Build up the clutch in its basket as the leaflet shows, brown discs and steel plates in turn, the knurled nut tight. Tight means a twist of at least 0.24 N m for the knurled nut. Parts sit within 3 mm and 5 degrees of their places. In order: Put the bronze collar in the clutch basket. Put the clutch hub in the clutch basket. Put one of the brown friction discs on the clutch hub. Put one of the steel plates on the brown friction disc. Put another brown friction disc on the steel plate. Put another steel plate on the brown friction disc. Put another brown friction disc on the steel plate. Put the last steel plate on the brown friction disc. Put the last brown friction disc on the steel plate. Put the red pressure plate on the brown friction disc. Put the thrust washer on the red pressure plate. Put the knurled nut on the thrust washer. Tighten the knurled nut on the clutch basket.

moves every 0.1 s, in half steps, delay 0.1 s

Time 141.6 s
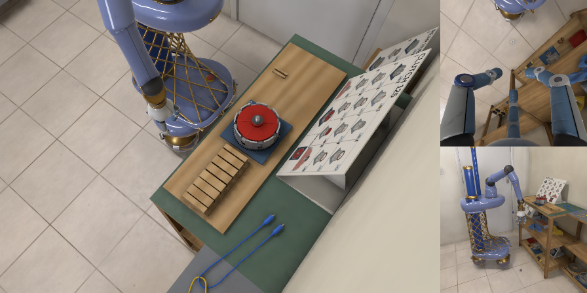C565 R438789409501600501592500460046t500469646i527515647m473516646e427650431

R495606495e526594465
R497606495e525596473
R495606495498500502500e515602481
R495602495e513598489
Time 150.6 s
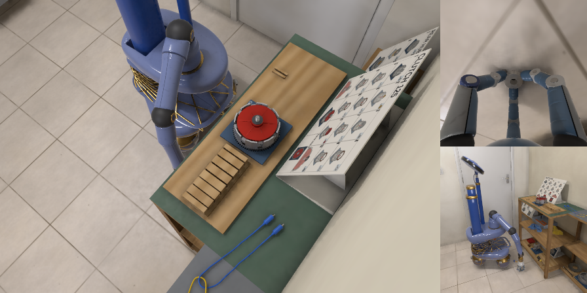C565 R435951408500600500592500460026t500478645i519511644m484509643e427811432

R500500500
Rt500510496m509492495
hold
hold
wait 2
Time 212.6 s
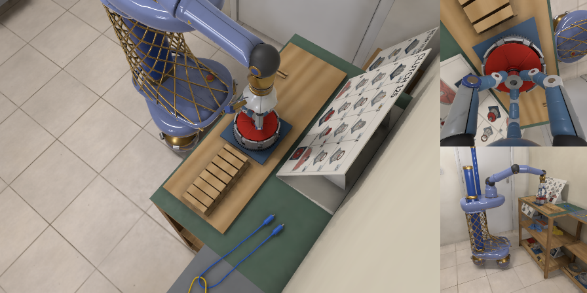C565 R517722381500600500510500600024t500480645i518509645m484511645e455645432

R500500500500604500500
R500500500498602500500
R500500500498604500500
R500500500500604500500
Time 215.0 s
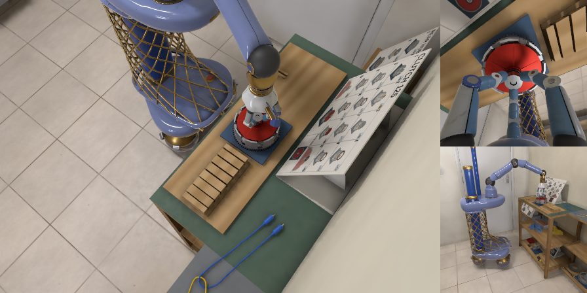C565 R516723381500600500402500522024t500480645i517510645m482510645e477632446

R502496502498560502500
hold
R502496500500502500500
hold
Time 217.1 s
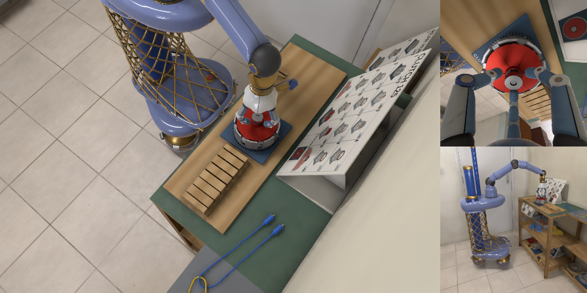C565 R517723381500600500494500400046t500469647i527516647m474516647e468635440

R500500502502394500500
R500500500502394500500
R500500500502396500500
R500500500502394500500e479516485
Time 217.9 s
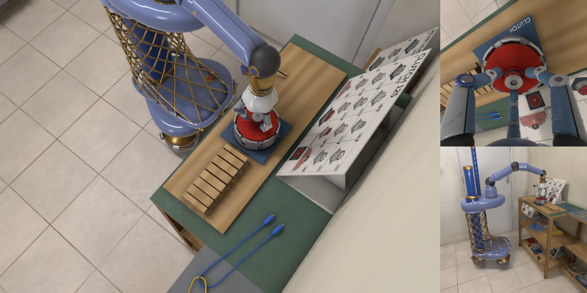C565 R517723381500600500600500502046t500469647i527515647m474516647e460640435

R500500500500392500500
R500500500502394500500e484520488
R500502500502394500500
R500502500502392500500
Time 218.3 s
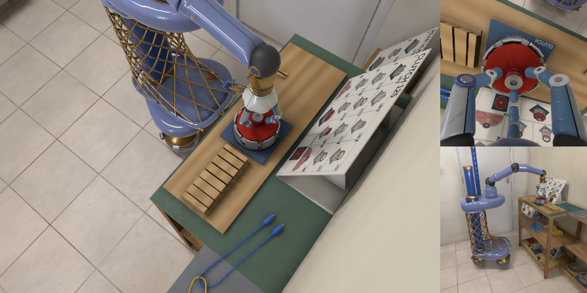C565 R517723381500600500567500575046t500469647i527515647m474516647e457643433

R500500500500394500500
R500498500500402500500
R500500502502440500500e489514493
R500500500500480500500
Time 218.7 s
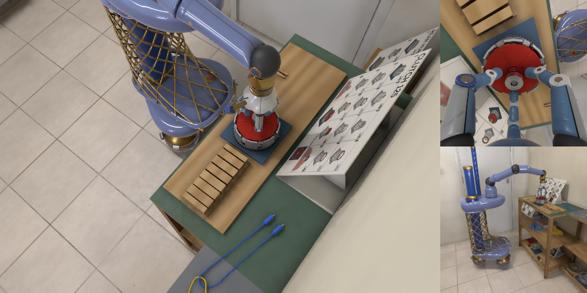C565 R517723381500600500492500600046t500469647i527515647m474516647e455646432

hold
hold
hold
hold
R500500502500502500500t500506500i495497500m505496500
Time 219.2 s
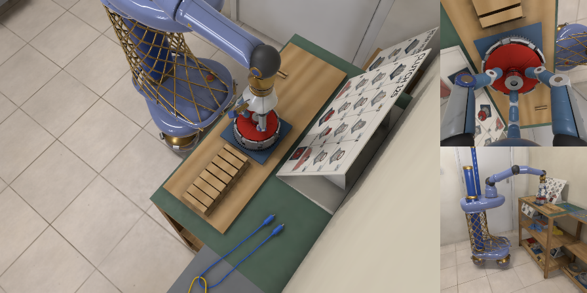C565 R517723381500600500484500599046t500469647i527515647m474516647e454647431

R500500502500504500500t500511500i490494500m510494500
R500500500500506500500t500505499i494497498m506496498
R500500500500510500500t500515494i481489491m519489491
R500498500500522500500t500501500i497499500m500499500
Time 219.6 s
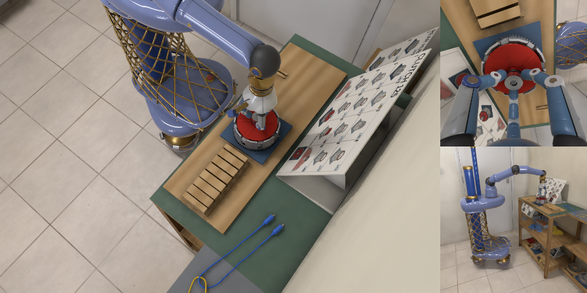C565 R517723381500600500489500599028t500478646i519511645m481511645e454647431

R500498500500540500500t500508497i490494496m510494496
R500498500500568500500t500519491i476487486m524486486
R500498500498592500500t500529483i465481474m535479473
R500498500498600500500t500527485i467483477m532480476
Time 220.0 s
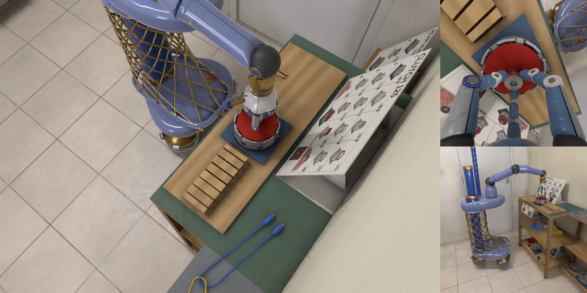C565 R517723381500600500528500596025t500479646i519509645m483511646e456645432

R500496500498604500500t500524486i469485478m529481478
R500496500500604500500t500523487i471486480m527482480e511490507
R500496500500604500500t500522489i472487482m526482482
R500496500498606500500t500521489m525483482
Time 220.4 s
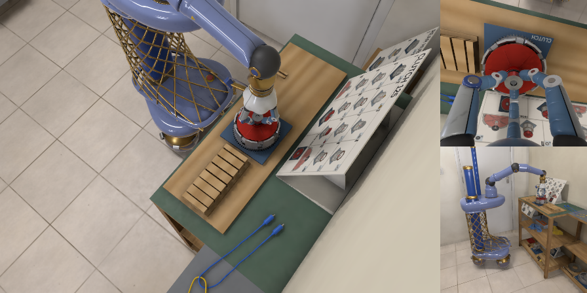C565 R517723381500600501589500546025t500480645i518509645m483511646e458642434

R500496500498604500500i473488483
R500496500498604500500m524483483
R500496500498604500500e512490509
R500496500500606500500t500520490i473488484
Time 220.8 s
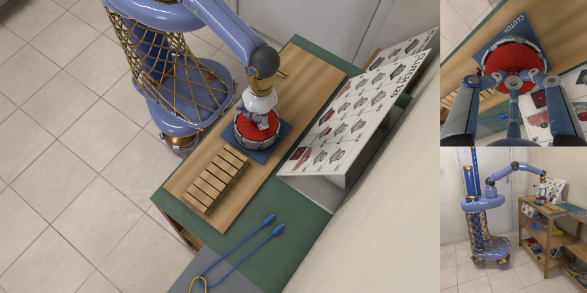C565 R517723381500600500591500458025t500479646i518509645m483510646e462638437

R500496500500604500500
R500496500498604502500
R500494500498604502500m524484484
R500494500498604500500t500520490i475489485
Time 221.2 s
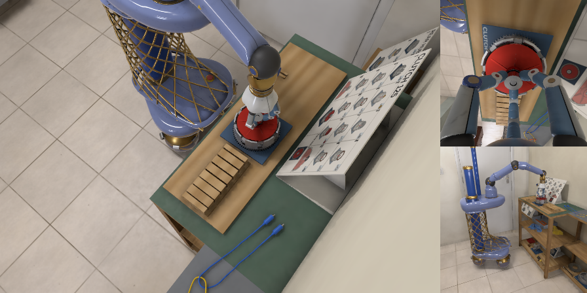C565 R517723381500600500532501405025t500479646i518509645m483510646e466636439

R500494500498604500500m523484484e512490509
R500494500498602500500t500519490
R500494500498602500500
R500494502498606500500i476489486
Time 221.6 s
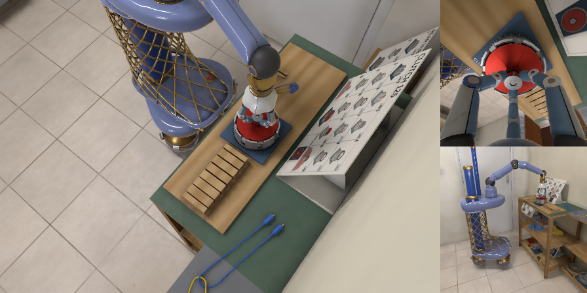C565 R517723381500600500463500407025t500479646i517510645m482510646e469635441

R500494502498604500500
R502494502500604500500
R502494500500602502500e516500510
R502494500498604502500
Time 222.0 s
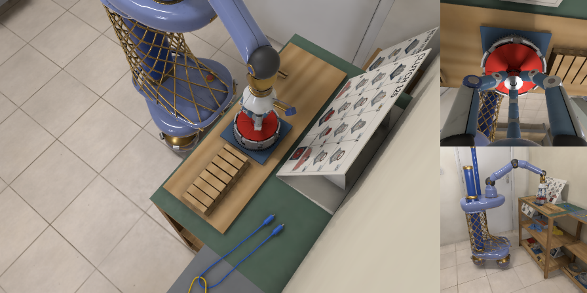C565 R517724381500600501404500472025t500480645i517510645m482510646e474634444

R500494502498604500500
R502494502498602500500
R502492500498594500500
R502492500498560500500
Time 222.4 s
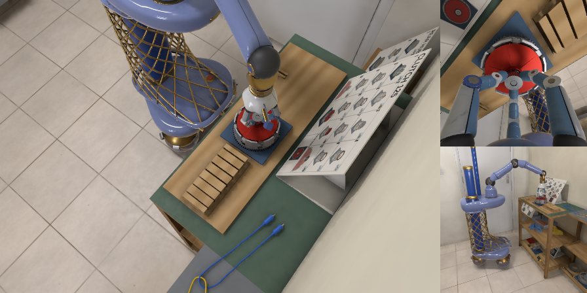C565 R516724381500600500408500540025t500480645i517510646m482510646e478633446

hold
R502492500500502500500
hold
Rt500514494i481491490m519488489
R502494502500500500500t500505498i493497497m507496497
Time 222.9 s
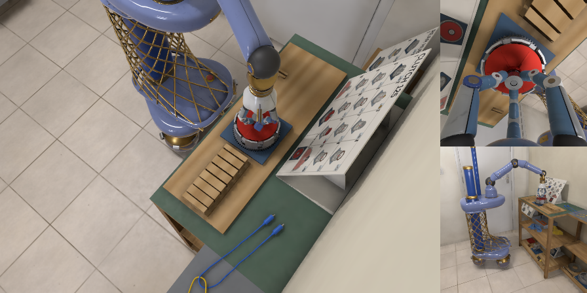C565 R516724381500600500417500556025t500480645i518511646m482511646e479633447

R502496502t500499500i501500500m499500500
R502496500500490500500t500499500i501501500m499500500
R500496500500472500500t500498500i501501500m498500500
R498500502500438500500t500498499i501500499m498501499
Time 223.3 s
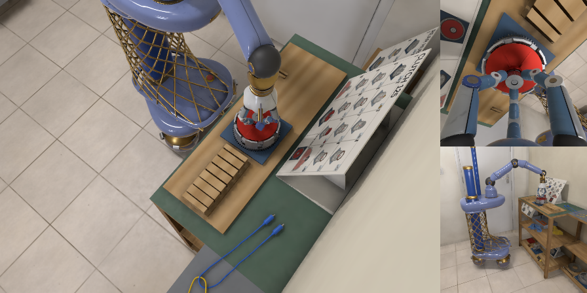C565 R517723381500600500414500551030t500478646i520512647m481512647e479633447

R498502502502408500500t500494500i504502499m495503499e478502487
R500500500502396500500t500493501i507503500m493504500
R498500498502394500500t500494501i506503500
R498500500502396500500t500496501m497502501
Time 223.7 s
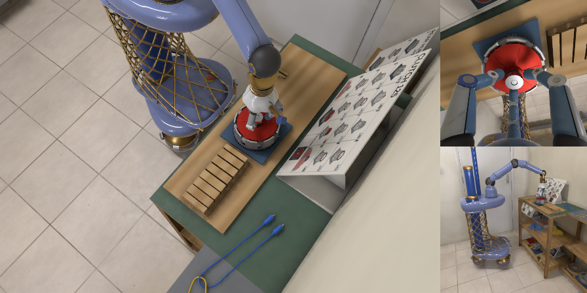C565 R517723381500600500403500474043t500471646i526515646m474515646e475633444

R500500500502394500500
R500500500502394498500e474506486
R500500500502392498500i500500501
R498500500500394500500
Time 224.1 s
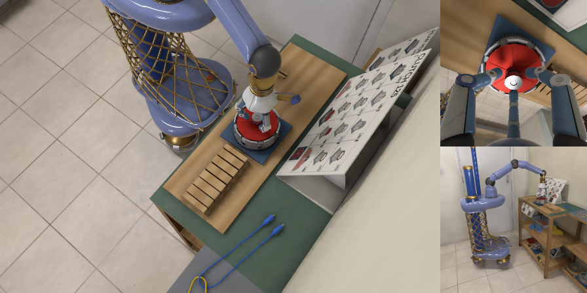C565 R517723381500600500445500416046t500469647i527516646m473516647e471634442

R500500500500394500500
R500500500502394500500
R500500500502396500500e477512484
R502500502502394500500
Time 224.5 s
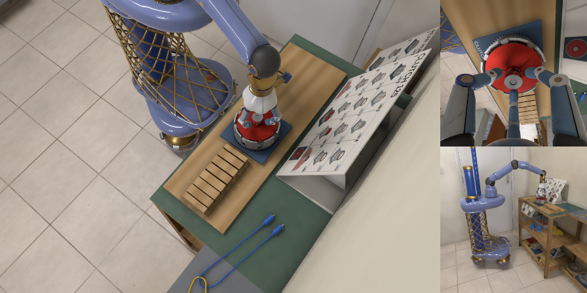C565 R517723381500600500534500406046t500469647i527516647m473516647e466636439

R500500500502392500500
R500500500502394500500
R500500500502394500500
R500500500502394500500
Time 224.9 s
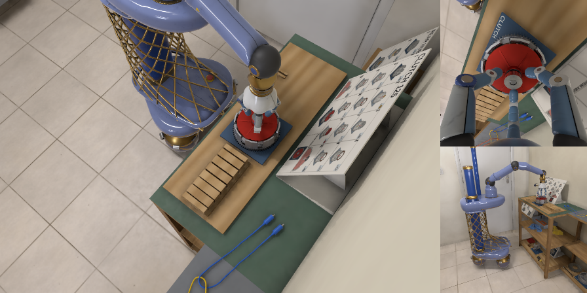C565 R517723381500600500588500452046t500469647i527516647m473516647e463638437

R500500500502394500500e480516487
R498500500502394500500
R498500500502396500500
R502500502502392500500
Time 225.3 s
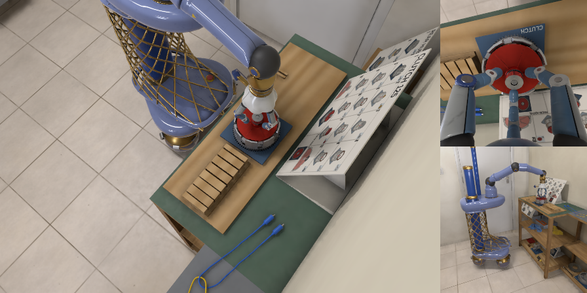C565 R516723381500600500595500532046t500469647i527516647m473516647e459641435

R500500500502394500500
R500500500500396498500e482518488
R500500502500394498500
R500500500502394500500
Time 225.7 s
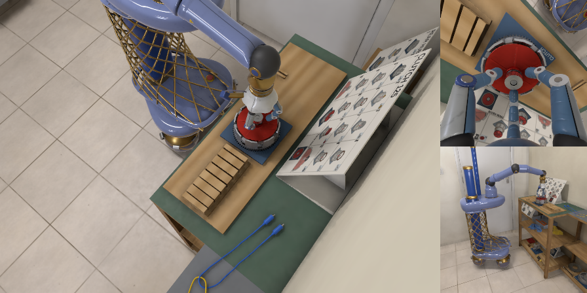C565 R517723381500600500541500591046t500469647i527516647m473516647e456644433

R500500500502402500500
R500500500500438500500
hold
R500500500500498500500
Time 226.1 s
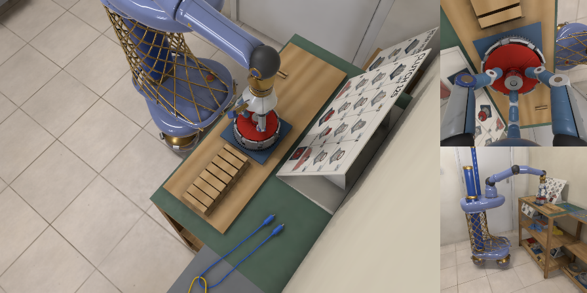C565 R517723381500600500483500599046t500469647i527516647m473516647e455647431

hold
hold
R500500500500502500500t500503500i497498500m503498500
R500500500500504500500t500509500i492495500m508495500
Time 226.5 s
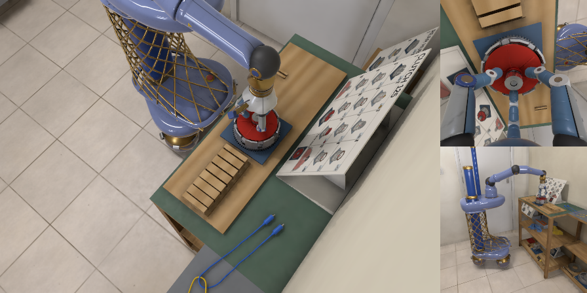C565 R517723381500600500483500599046t500469647i527516647m473516647e455647431

R500500500500506500500t500504499i495497499m504497499
R500498502500510500500t500514495i482490492m518489492
R502498500500524500500t500504500i497498500m503498500
R500498500498540500500t500500501i502501501m498501501e500498500
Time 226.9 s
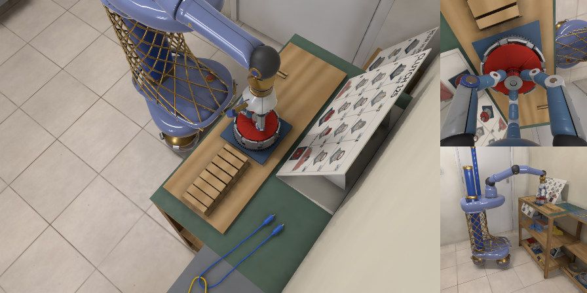C565 R517723381500600501494499600028t500478645i519510645m481511646e455646431

R500498500498566500500t500509496i486493493m513492493
R500500500500592500500t500521488i470484480m528483481
R500500500500604500500t500526484i466481475m533480474
R500498500498604500500i468482476m532481476
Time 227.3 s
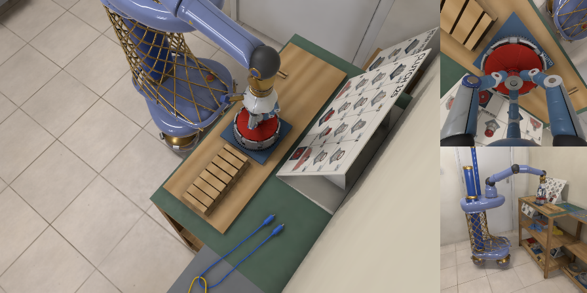C565 R517723381500600500555500583025t500480645i518509645m483511645e457644433

R500496500498604500500
R500496500500604500500i467483476e511488507
R500496500500604500500m531480475
R500496500498604502500t500525485
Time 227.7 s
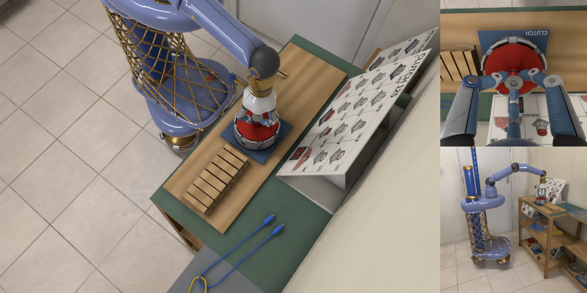C565 R517724381500600501596500527024t500480645i518509645m483511645e459641434

R500496500498602502500
R500496500498604500500e512490509
R500494500498604500500
R500494500498604500500
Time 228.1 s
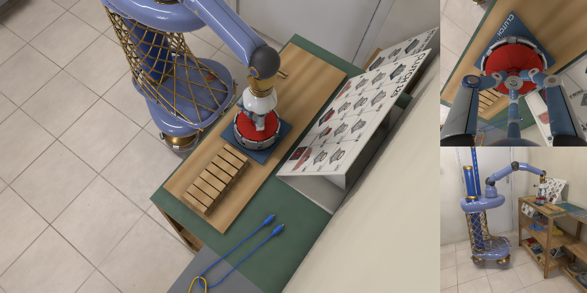C565 R517724381500600500587500450024t500480645i518509645m483510645e462639436

R500494500498606500500
R500494500498606500500
R500494500498604500500
R500494500500602500500e515494507
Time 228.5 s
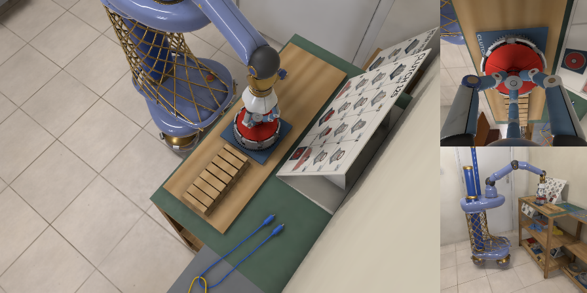C565 R517724381500600500523500403024t500480645i518509645m483510645e466636439

R500494500500604500500
R500494500498604502500
R502494500498604502500
R500494500498606500500
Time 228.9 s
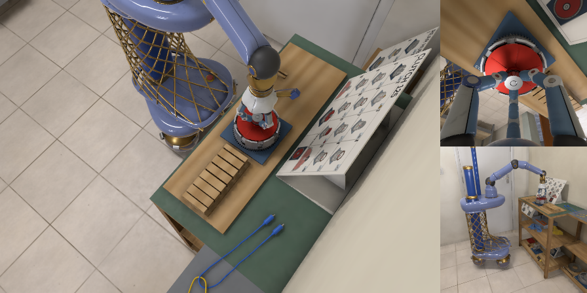C565 R517724381500600500438500422024t500480645i518509645m482510645e471634442

R500494500498604500500e514494509
R500492500498602502500
R500492500498604500500
R502492500498606500500
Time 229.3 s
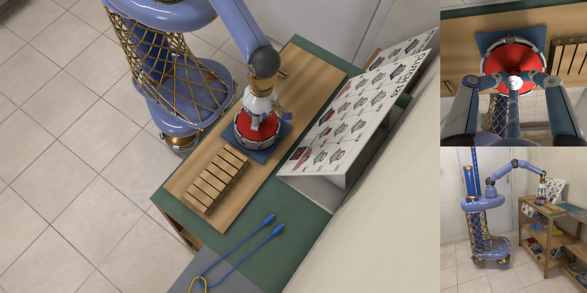C565 R517724381500600500402500481024t500480645i517510645m482510645e474633444

R502492500500604500500
R502492500500596500500i468484477m532480475
R500492500498558500500
R500492502498518502500
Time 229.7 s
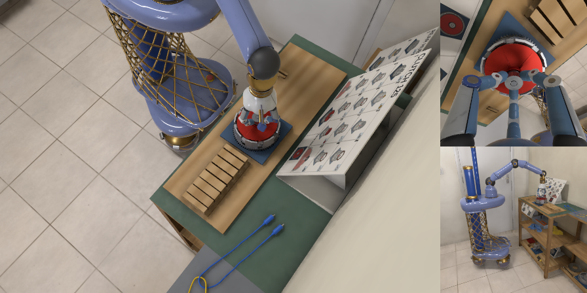C565 R517724381500600500416500554024t500480644i518510645m482510645e479633447

hold
R502492500500500500500
hold
hold
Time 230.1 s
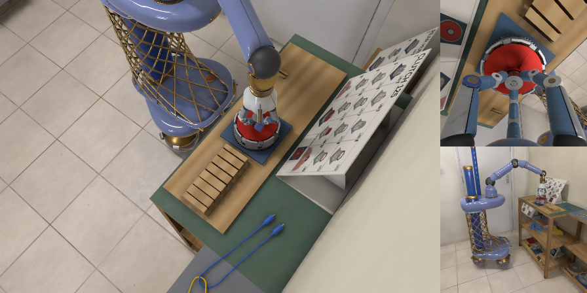C565 R517724381500600500417500555024t500480644i517510645m482510645e480633447

R502494502500502500500t500519490i475487484m525484482
Rt500507497i491495496m509494495
R500494502500490500500t500499500i500501500m499500500
R500496500500472500500t500499500i501501500m499500500
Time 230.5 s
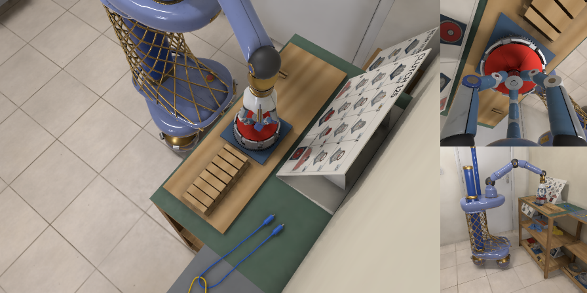C565 R517724381500600500417500555026t500480645i518511646m482511645e480633447

R500496500500440500500t500498500m499501500e482500490
R500498502502408500500t500498500i501500500m499501500
R498500500502396498500t500494500i505501499m495504500
R500502500502394498500t500493501i507503500m494504500
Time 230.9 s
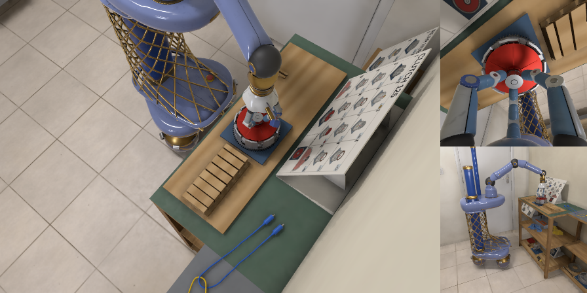C565 R517723381500600500400500505031t500477645i520512646m479512646e477633445

R500502500502392500500
R498500500502394500500t500496501i503502501m497502501
R498500500502394500500e474506486
R498500500500394500500
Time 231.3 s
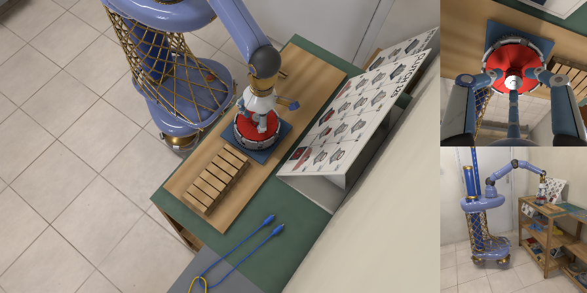C565 R517723381500600500429500429045t500470646i527515646m474515646e473634443

R500500500502394500500
R500500502502394500500
R500500500502394498500
R498500500502394500500
